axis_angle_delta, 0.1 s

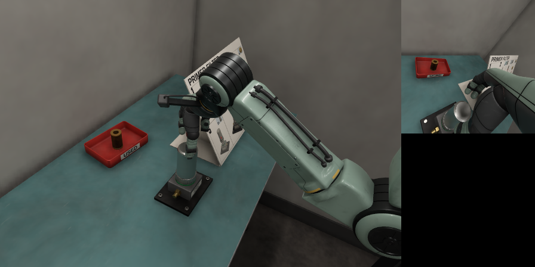R 449 -172 190, 7 6 -100, 35 -93 -3, 70, tips 19 11 148, 31 101 150, 8 101 150, -13 48 80. Camera 326 337 636, 14 -77 -63, -96 -25 9

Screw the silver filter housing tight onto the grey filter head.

position: -0.3 0.1 2.1; rotation: 0.23 -0.31 0.92 9.2; gripper: 7.1; thumb: 0.0 0.0 0.1; index: 0.0 0.0 0.0; middle: 0.0 0.0 0.0; ring: 0.0 0.0 0.0
